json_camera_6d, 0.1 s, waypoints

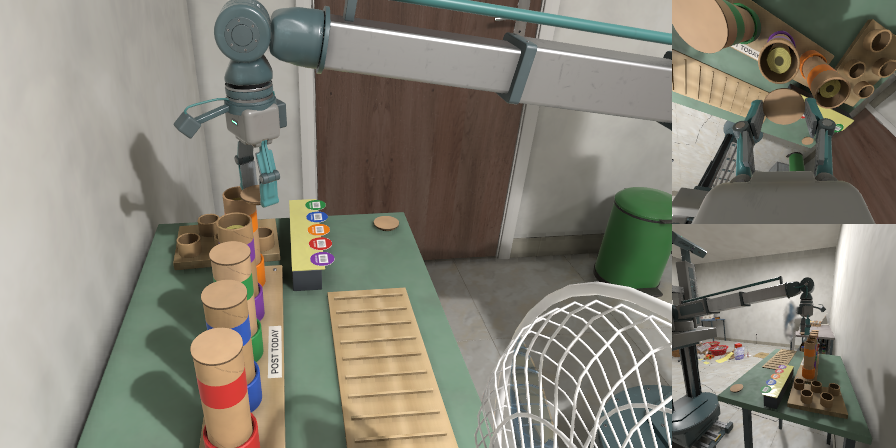R -115 -53 802, 1 85 52, -58 -42 70, 52. Base. Camera 599, 0 -86 -51
{"arm": {"position": [-0.115, -0.053, 0.802], "rotation": [-0.817, 0.306, -0.489, -0.577, -0.423, 0.699], "gripper": 0.052}, "base": [0.000, 0.000, 0.000]}

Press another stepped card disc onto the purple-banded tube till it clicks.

{"arm": {"position": [-0.141, -0.042, 0.782], "rotation": [-0.817, 0.300, -0.492, -0.577, -0.423, 0.699], "gripper": 0.042}, "base": [-0.001, 0.000, 0.000]}
